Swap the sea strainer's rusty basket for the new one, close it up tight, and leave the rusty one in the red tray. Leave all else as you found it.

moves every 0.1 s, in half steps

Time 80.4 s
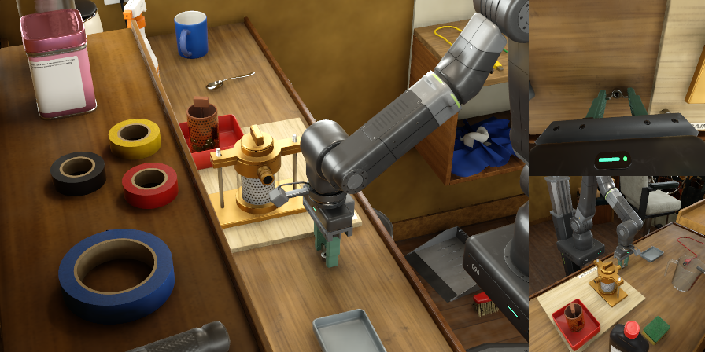C536 R519763547500600500466500594039e590646557

R500500500499500503490
R502500499500500500490
R502500499500500500490
R501500502500500500500
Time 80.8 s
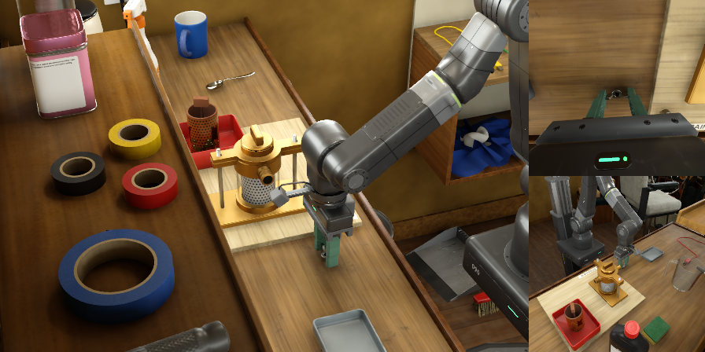C536 R519763547500600500466500594038e590645557

hold
hold
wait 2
R500478500500498500500
R498452501500494500500
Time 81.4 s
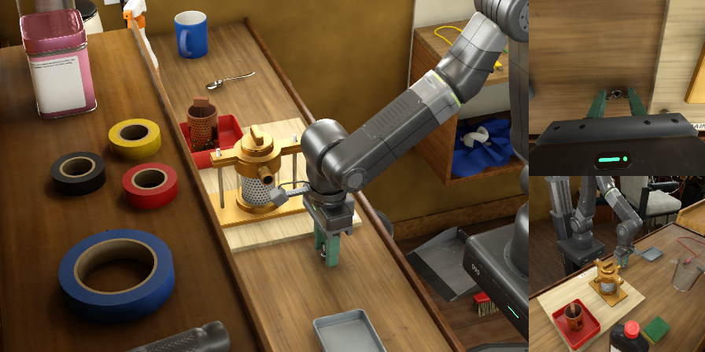C536 R519762547500600500465500594038e591645557

R494426506500482500500
R484412513500468500500
R471402522500456500500
R458402531500446500500
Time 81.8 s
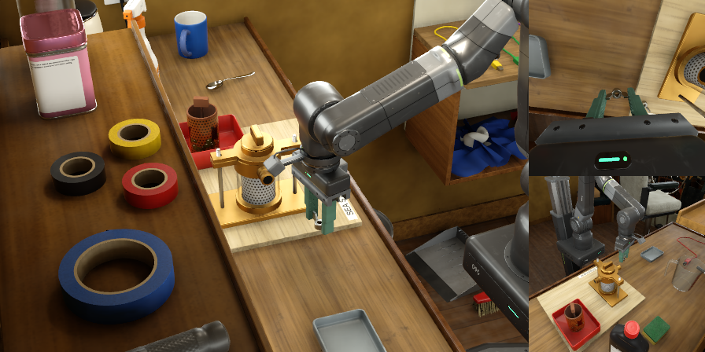C536 R515743549500600500445500584038e597643561

R445408538500440500500
R437418543502438499500
R429428549503438501500
R422438553501436502500
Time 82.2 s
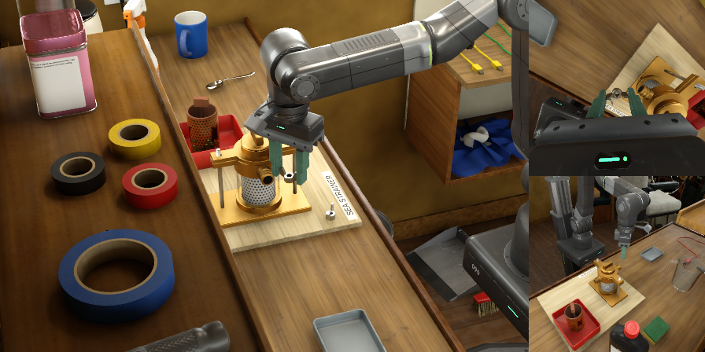C536 R501725559500600500413500550038e591644563

R417448558500438500500
R416458558500442500500
R416474556501450502500
R423490552501458502500
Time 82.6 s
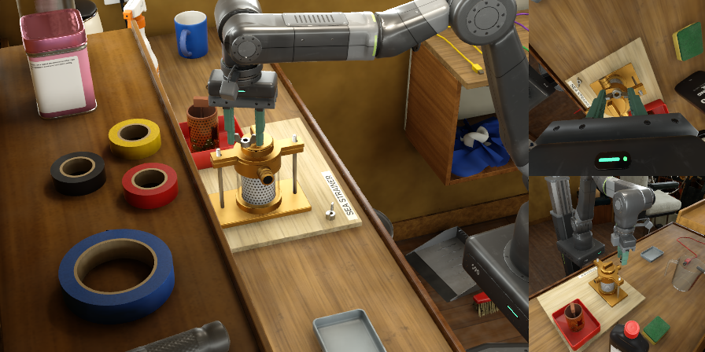C536 R482716571500600500400500509038e575652566

R440510541500472500500
R457524530500484500500
R479530516501492502500
R494526506
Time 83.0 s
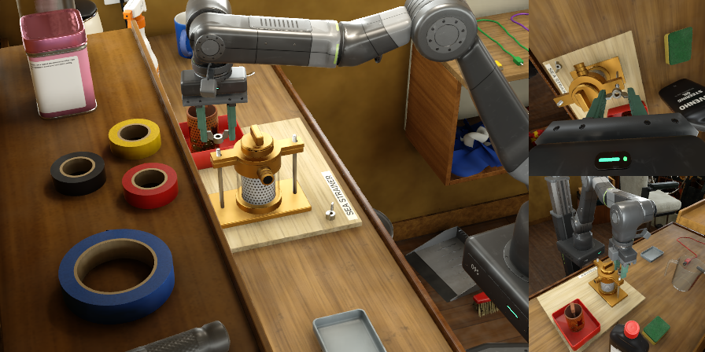C536 R472720578500600500400500494038e564659568

R502514499
hold
R504498498
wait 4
R503500501
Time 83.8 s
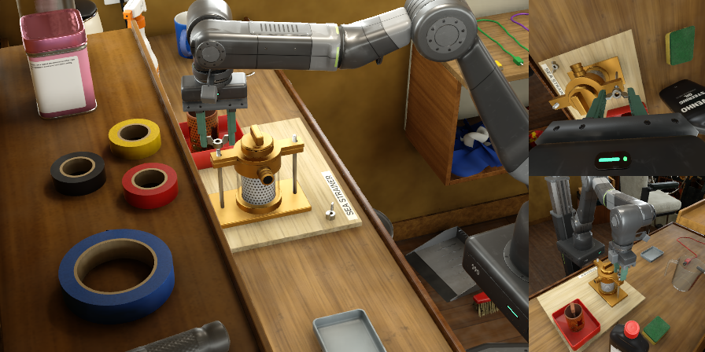C536 R472722578500600500400500494038e564659568

R503502501
R502506499
R504508498
R504510498
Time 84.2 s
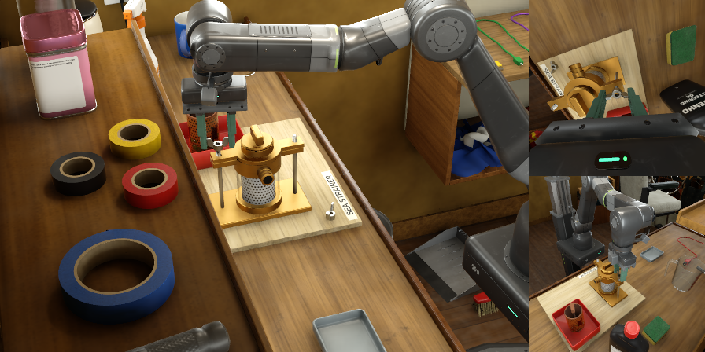C536 R472724578500600500400500494038e564659568

R502508499
R502508499
R503506501
hold
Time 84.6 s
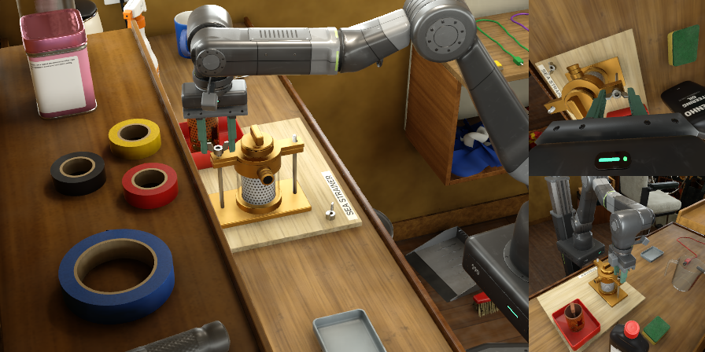C536 R472726578500600500400500494038e564659568

hold
R502500499500550500500
R504498498500600500500
R504498498500618500500
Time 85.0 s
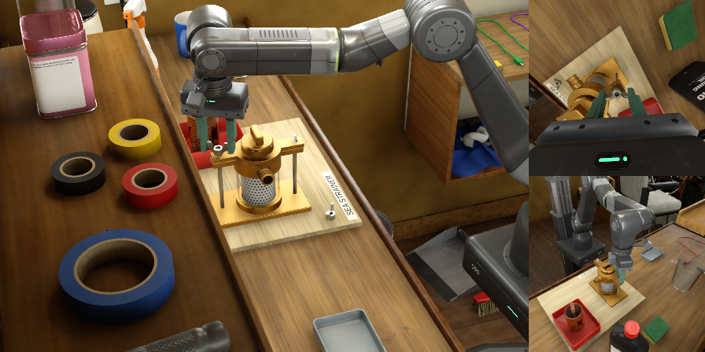C536 R472726578500600500405500530038e564659568

R502498499500618500500
R502500499500618500500
R502500499501618502500
R502500499501618502500
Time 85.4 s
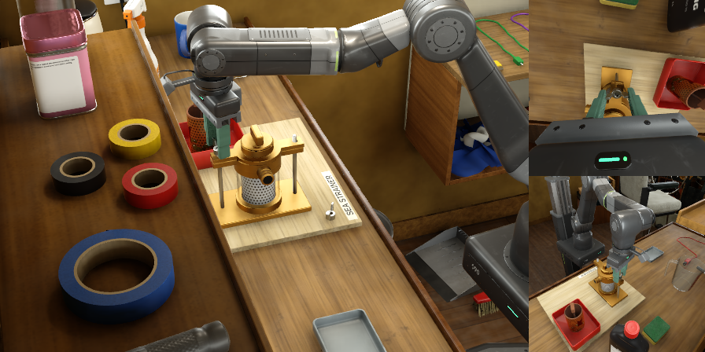C536 R472726578500600500464500593038e564659568

R502500499500612500510
R503500501500570500500
R503500501501524502500
hold
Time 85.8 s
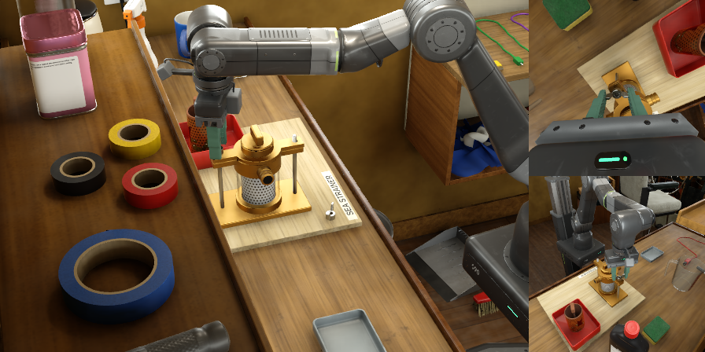C536 R472726578500600500517500599047e564659568

R502498499
hold
R506496499
R519490497
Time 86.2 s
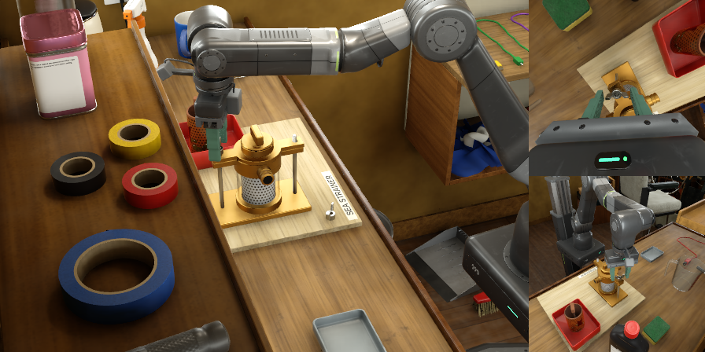C536 R472726578500600500516500599048e564659568

R527484495
R520486496
hold
hold
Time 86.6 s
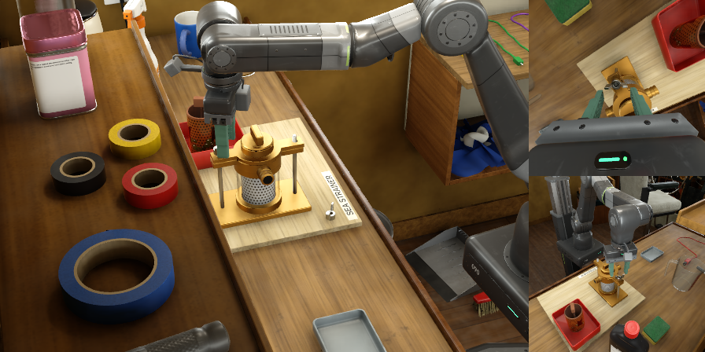C536 R475724578500600500516500599048e568656568

hold
hold
R510498481
R513498461
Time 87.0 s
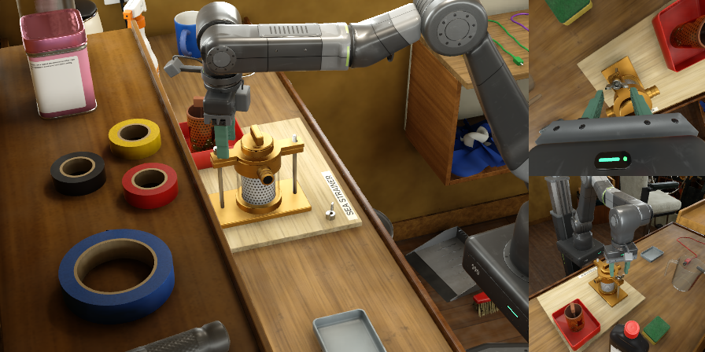C536 R476724576500600500516500599048e568656567

R502498449
R485500451
R467500468
R453498489
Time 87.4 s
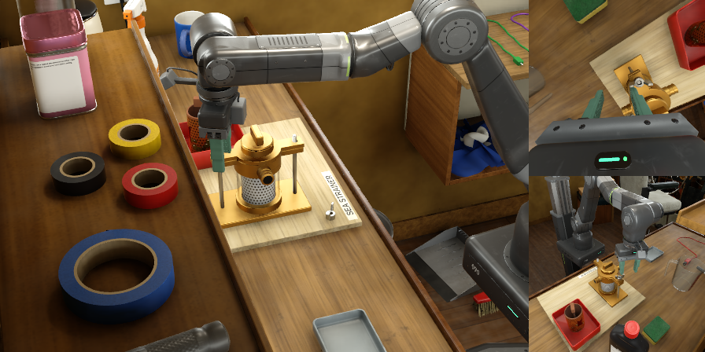C536 R473724567500600501516499599049e565658563

R455500513
R464500530
R490498541
R517498541
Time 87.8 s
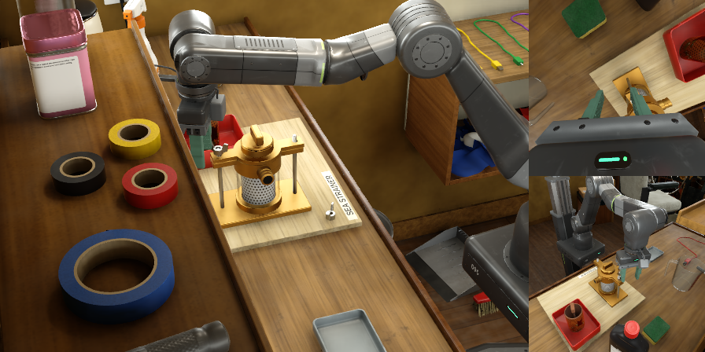C536 R465724572500600500516500599048e558664565

R540498529
R553498510500500500500
R553498485
R540498465
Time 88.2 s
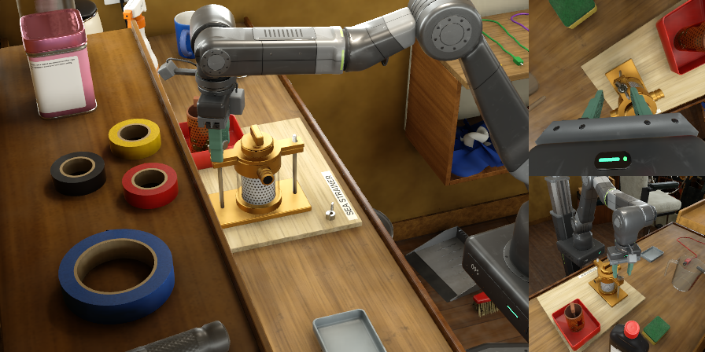C536 R474724574500600500516500599049e567657566

R511498456
R483498459
R462500475
R452500494
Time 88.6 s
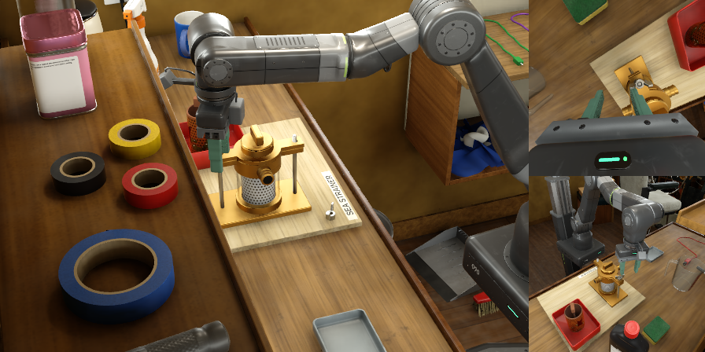C536 R472724567500600500516500599049e564659563

R456500519
R472500537
R501498545
R525498539
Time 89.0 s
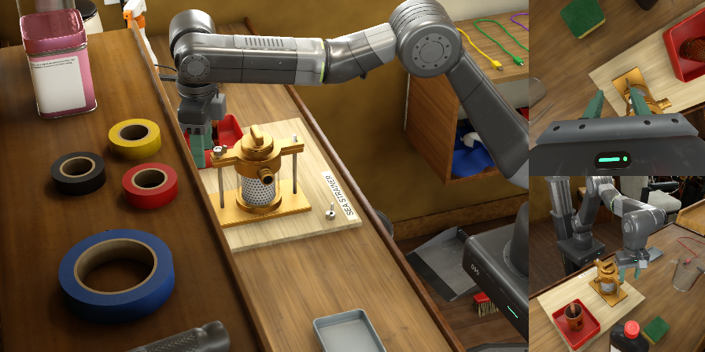C536 R466725573500600500516500599048e558664565

R545498521
R555498500
R549498476
R530498459
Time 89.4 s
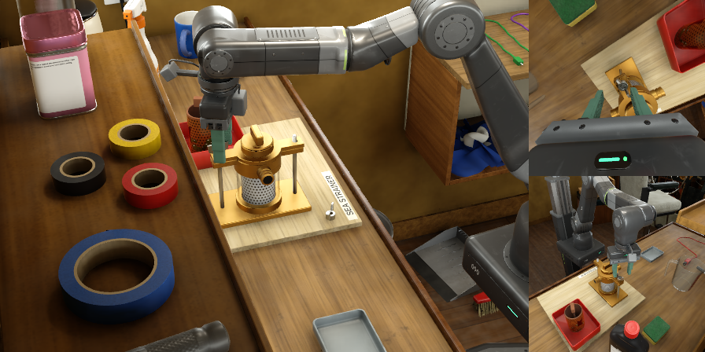C536 R475725574500600500516500599049e567657566

R499498455
R476498463
R457500482
R451500506
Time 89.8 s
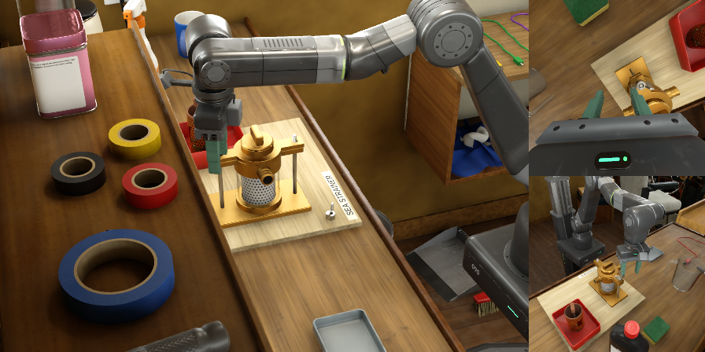C536 R471725567500600500517499599049e563660563

R460500528
R481498542
R511498542
R534498534
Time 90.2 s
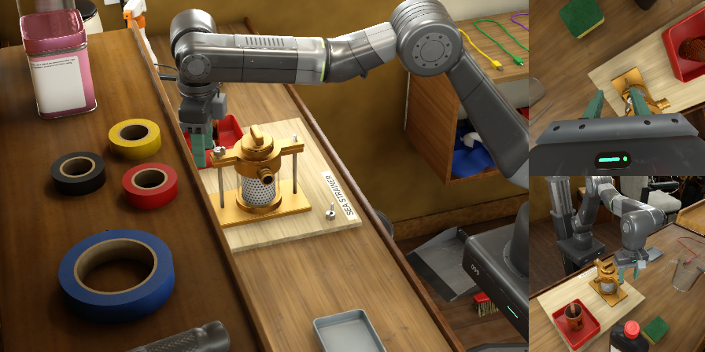C536 R466725573500600500517500599048e559663566

R550498514
R554498492
R540498469
R518498457
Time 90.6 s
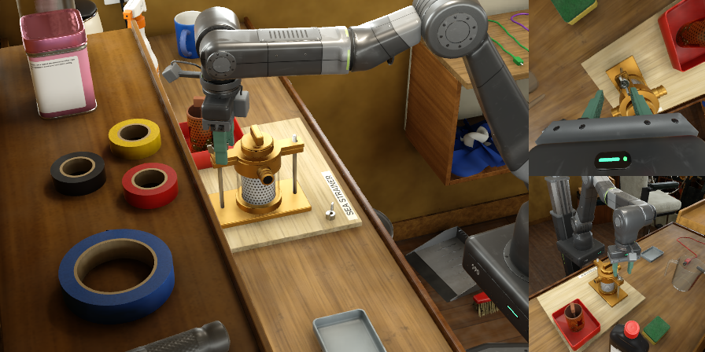C536 R476725573500600500516500599049e568656566

R489500458
R467500468
R452498491
R453498514
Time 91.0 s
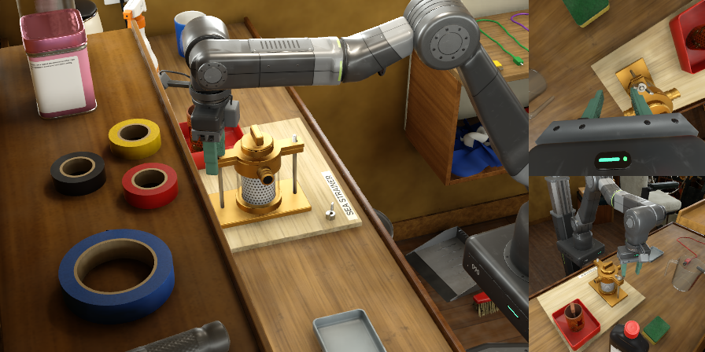C536 R470725567500600500517500599048e562661563

R469500535
R489500544
R512498539
R524498533
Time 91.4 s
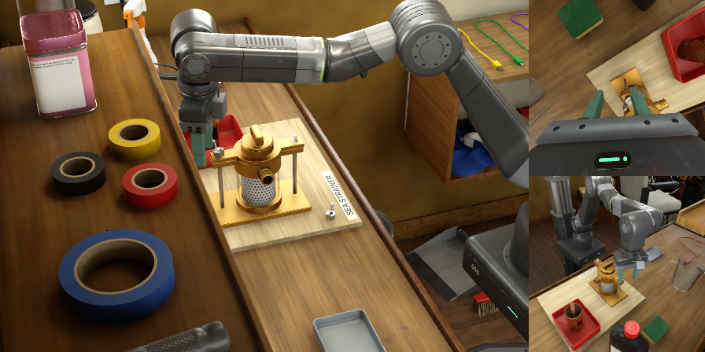C536 R466725574500600500517500599048e559663566

R526498527
R521496523
R514498513
hold
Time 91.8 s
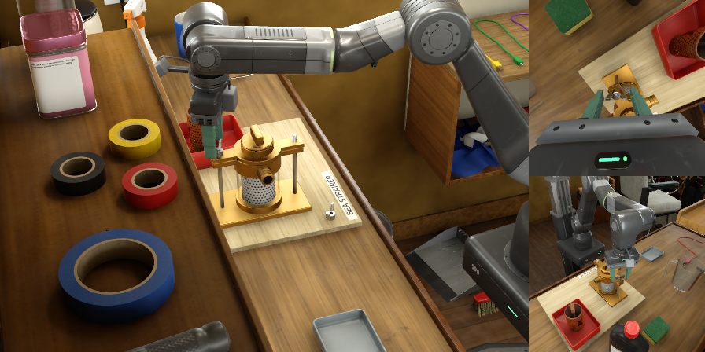C536 R470725579500600500517500599048e562660568

hold
hold
hold
hold
R507504496500492500500
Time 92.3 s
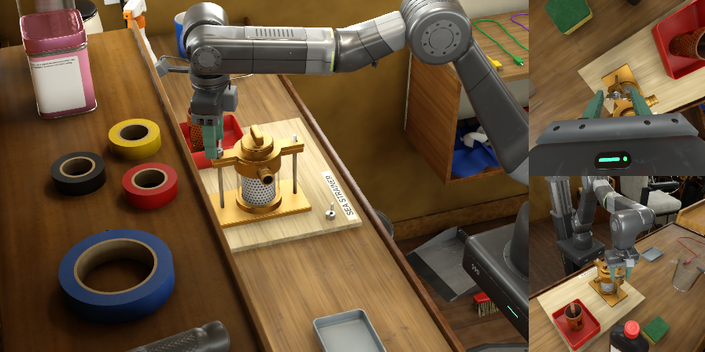C536 R470725579500600500516500599048e562660568

R513510495500484500500
R513506495500488500500
R508502498500494500460
R504500498500498500460
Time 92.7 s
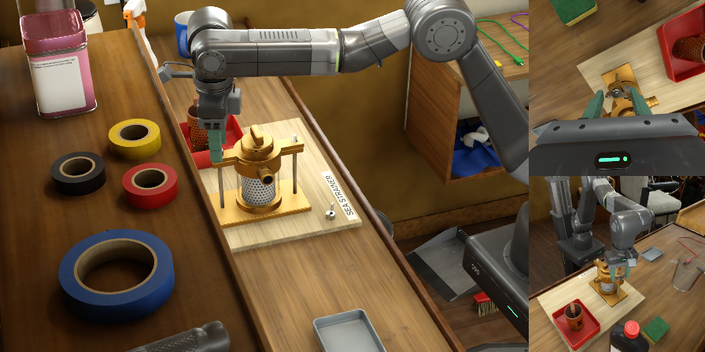C536 R472727578500600500508500600048e564659568

R502500499500500500460
hold
R502498499500500500461
hold
R503498501501506502500
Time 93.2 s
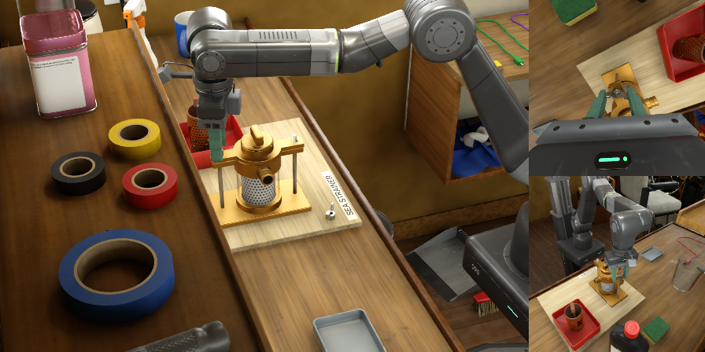C536 R472727578500600500508500600038e564659568

R503498501501542502500
R502498499500580500500
R504498498500596500500
R502498499500598500500
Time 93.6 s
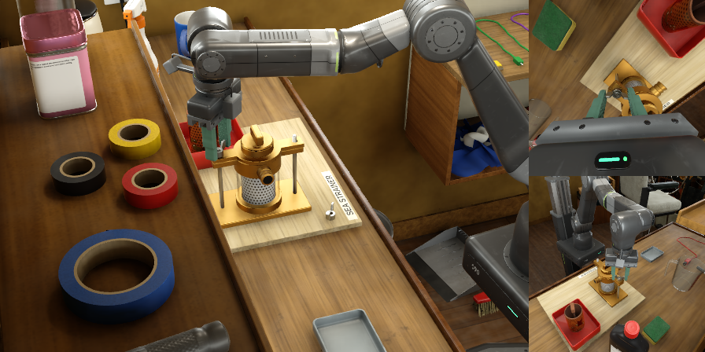C536 R472727578500600500554500584038e564659568

R503498501500598500500
R503498501500594500500
R503498501500574500500
R503498501500550500500
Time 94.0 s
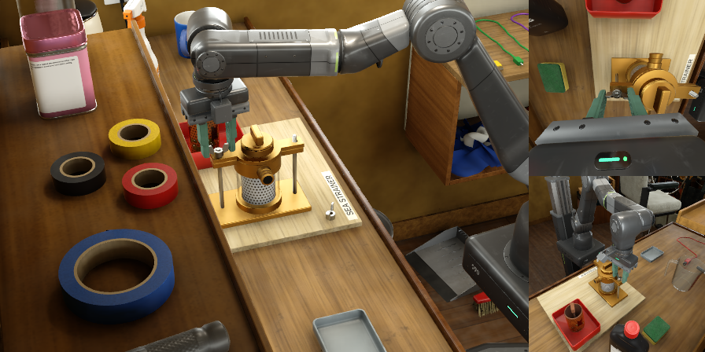C536 R472727578500600500595500532038e564659568

R504498498500538500500
R504498498500538500500
R503498501500538500500
R503498501500538500500
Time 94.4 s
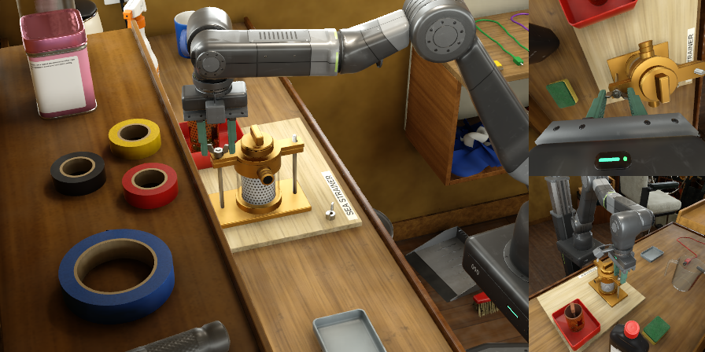C536 R472727578500600500600500505038e564659568

R504498500501538502500
R504498498501538502500
R504498498500538500500
R504498500500536500500
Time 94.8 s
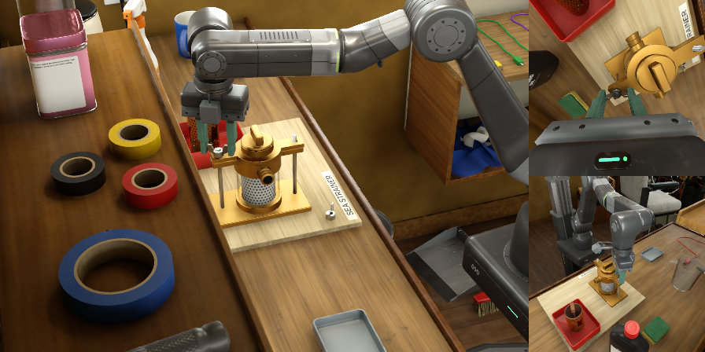C536 R472727578500600500597500477039e564659568

R503498501500524500500
hold
hold
R504498498500500500510
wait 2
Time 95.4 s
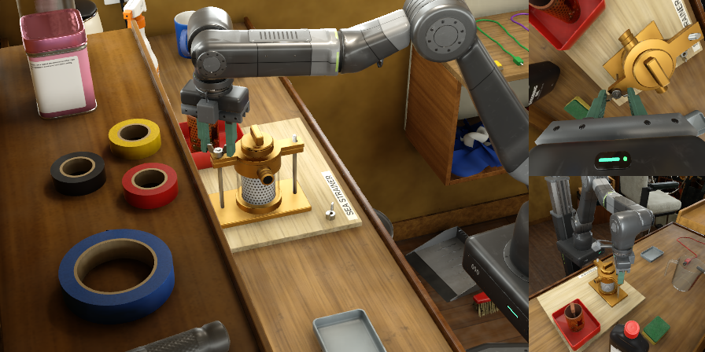C536 R472727578500600500595500467038e564659568

hold
hold
hold
hold
hold
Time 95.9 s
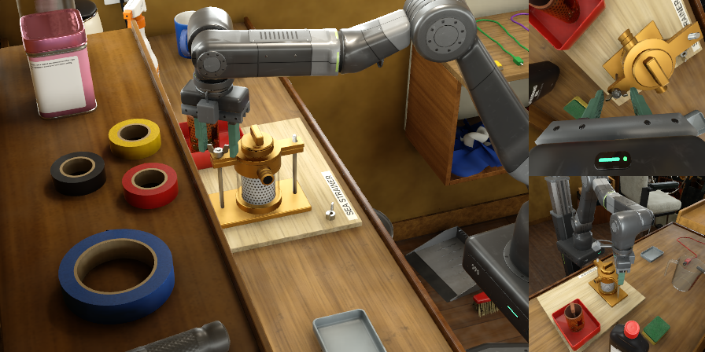C536 R472727578500600500595500467048e564659568

R502480499
R504460500500498500500
R517444498500490500500
R532436497500478500500
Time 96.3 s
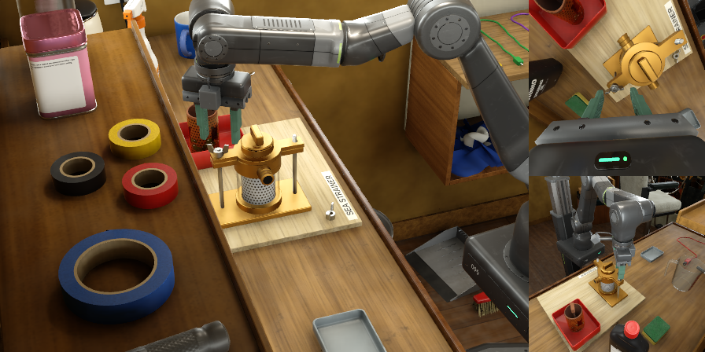C536 R474718578500600500596500473048e565658568

R559444491500460500500
R585464489500446500500
R602490487500434500500
R609514487500424500503
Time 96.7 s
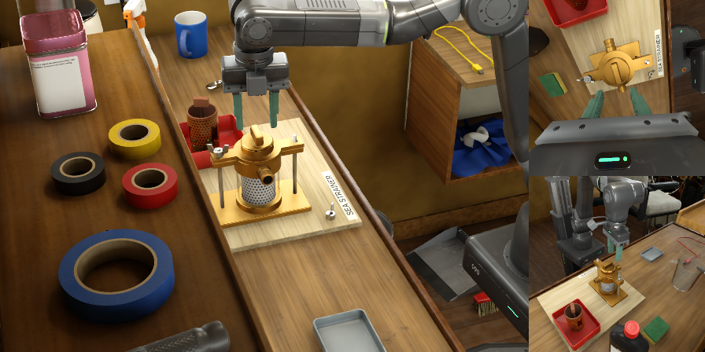C536 R492713576500600500599500516048e582648568

R606536487500420500500
R600552488500418500500
R589568489502418499500
R577578491502420499500
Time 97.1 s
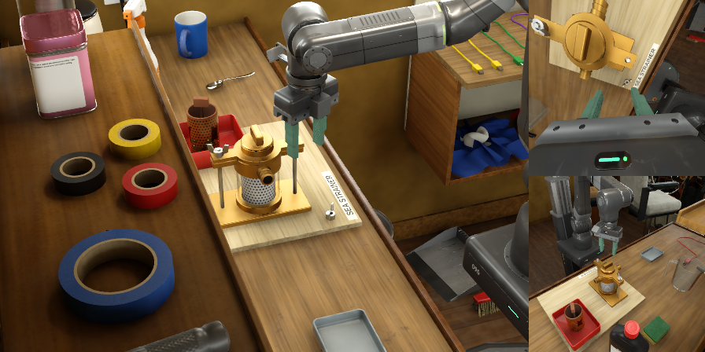C536 R513726573499600500571500571051e601641568

R562584492499428498500
R547586495499438498500
R530578497500452500500
R517566498500466500500
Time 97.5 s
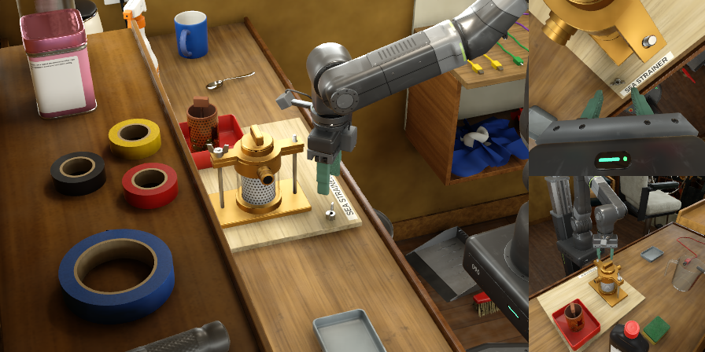C536 R522743572500600500535500594051e604640568

R508550498500480500500
R504536498500492500500
R504522500
R503514501
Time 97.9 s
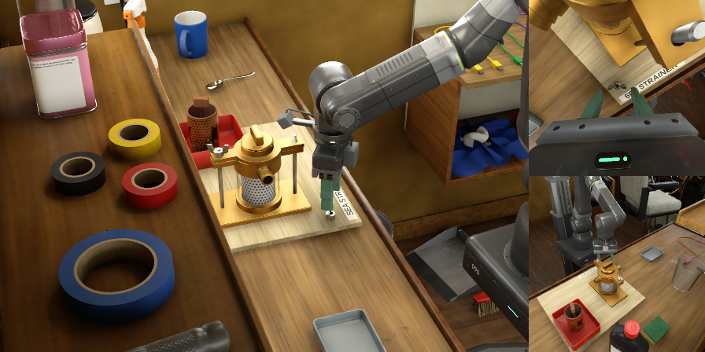C536 R523751572500600500529500596051e600641568

hold
hold
hold
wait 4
R502512499
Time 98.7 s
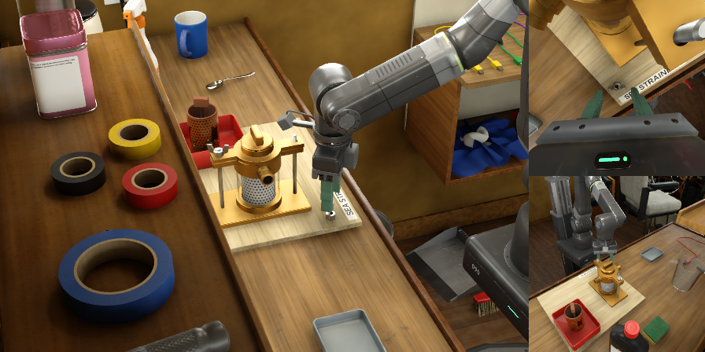C536 R522751572500600500529500596051e600641568

R502524499
R502530499502502499500
R502530499
R502526499500502500500
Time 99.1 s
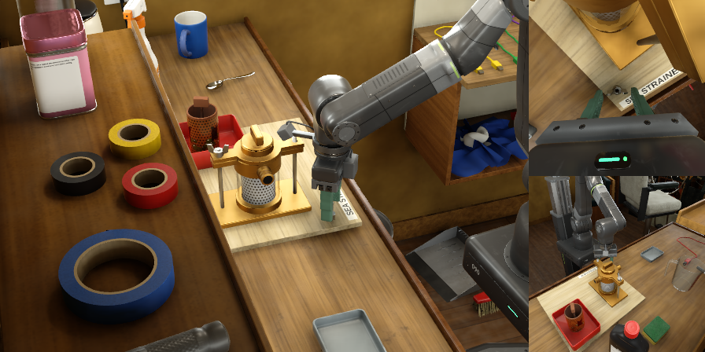C536 R523758572500600501530499595051e596642567

R502518499
R503508501
hold
hold
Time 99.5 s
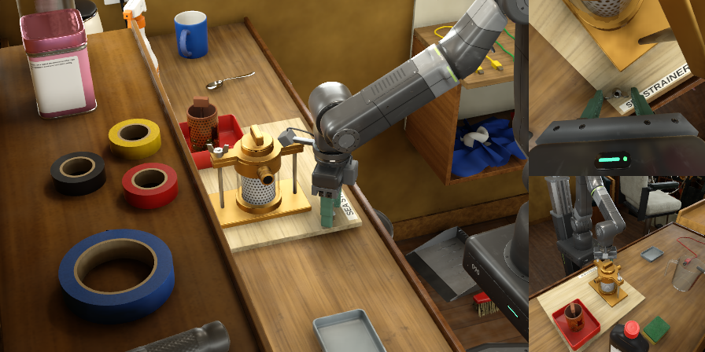C536 R523760572500600500531500595051e594643567

R500498500500500500460
R500498500500500500460
R502500499500500500460
R502500499
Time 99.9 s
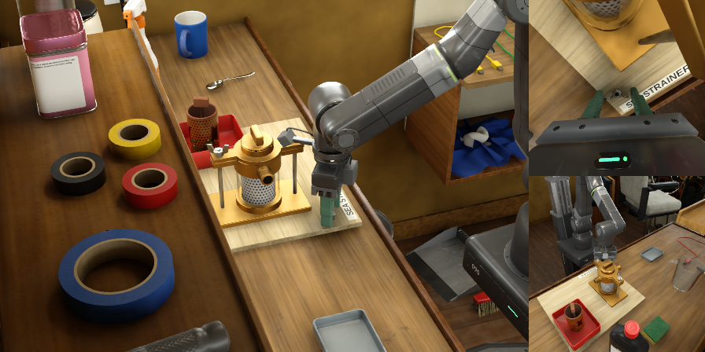C536 R523760572500600500531500595040e594643567

R502500499500500500460
R500498500500500500490
R502498499500500500490
R502498499501500502490
hold
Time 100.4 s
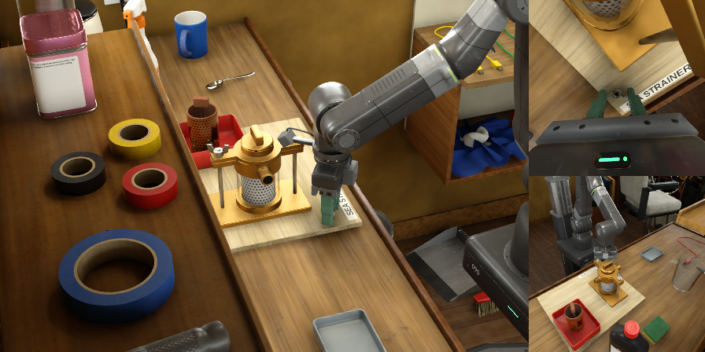C536 R523760572500600501531499595038e594643566

hold
R501500502
hold
hold
hold
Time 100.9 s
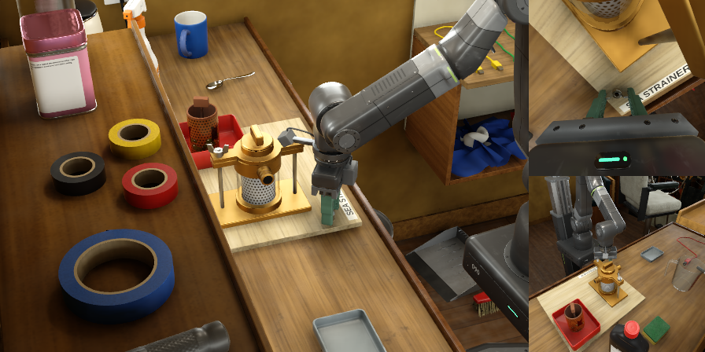C536 R522760572500600501531499595038e594643567

R502478499
R502454499
R503428501500498500500
R503414501499490498500
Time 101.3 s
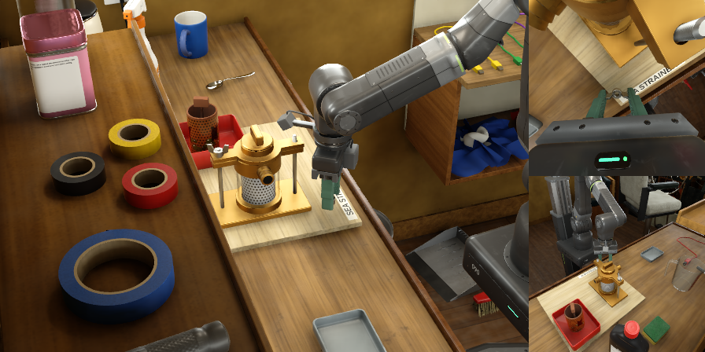C536 R522749572500600501529500596038e600641567

R497414504499460498500
R493424508500430500500
R490436512500416500500
R487444514500412500500
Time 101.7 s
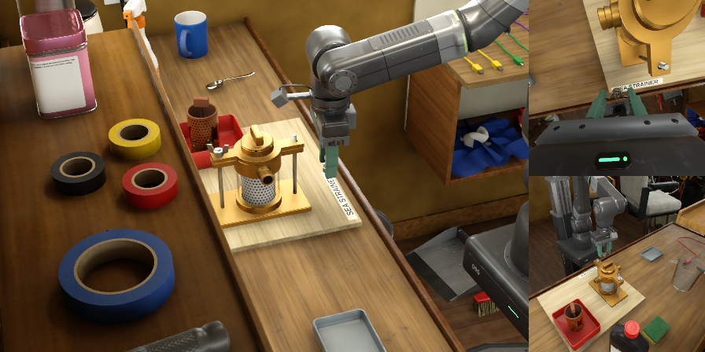C536 R521733574500600500477500597038e607640569

R482452517500412500500
R481456519500412500500
R478458523502412499500
R476460527502412499500
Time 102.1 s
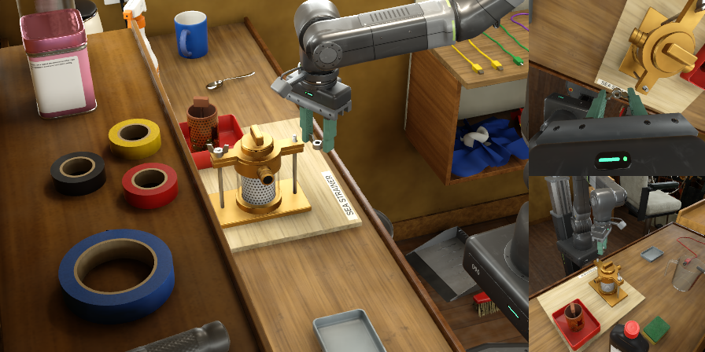C536 R516723579500600500422500562038e605640570

R469464530500412500500
R466470534501416502500
R466486534501428502500
R469502532500444500500
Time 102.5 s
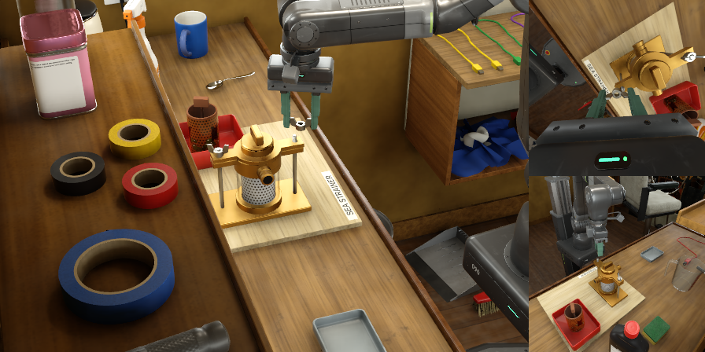C536 R508718586500600500400500509038e599641571

R481518519500468500500
R494524506
R503516501
hold
